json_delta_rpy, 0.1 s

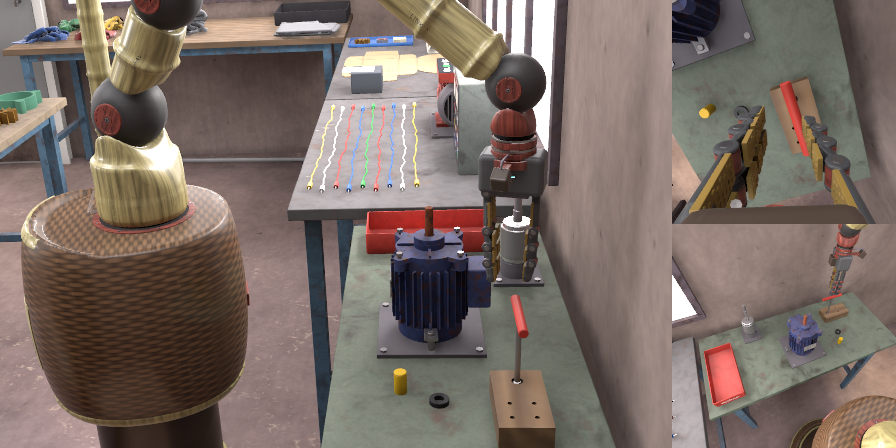R 584 -372 230, 0 0 -100, 86 -51 0, 38. Base. Camera 153 -1464 796, 14 91 -39, 98 -18 -5

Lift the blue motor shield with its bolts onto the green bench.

{"arm": {"position": {"x": -4.8, "y": 18.4, "z": 5.9}, "rotation": {"roll": -0.1, "pitch": -0.2, "yaw": -4.0}, "grip": 0.51}}
